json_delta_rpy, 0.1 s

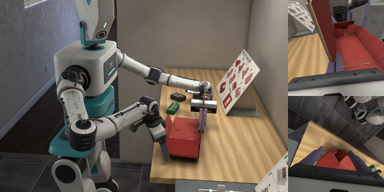R 401 -162 54, 16 37 -91, -55 81 23, 110. L 563 76 36, -1 -87 -49, -100 1 0, 3. Base. Camera 572 -1452 830, -17 91 -38, 98 19 1

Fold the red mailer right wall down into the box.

{"right": {"position": {"x": 5.4, "y": 8.8, "z": 1.0}, "rotation": {"roll": -0.5, "pitch": -0.2, "yaw": -0.1}}, "left": {"grip": 0.00}}
